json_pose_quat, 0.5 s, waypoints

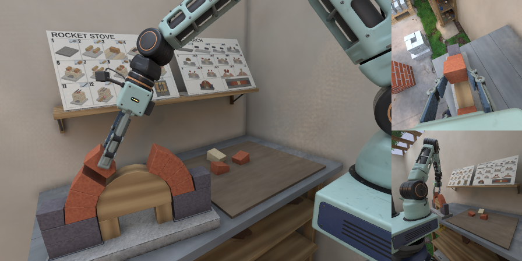R 446 459 1040, 11 50 -86, 98 -20 1, 55. Base. Camera -68 524 1222, 81 -51 -27, -54 -84 -5
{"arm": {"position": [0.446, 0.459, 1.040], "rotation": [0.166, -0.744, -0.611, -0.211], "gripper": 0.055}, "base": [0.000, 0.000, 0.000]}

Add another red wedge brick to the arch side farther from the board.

{"arm": {"position": [0.449, 0.467, 1.019], "gripper": 0.046}}
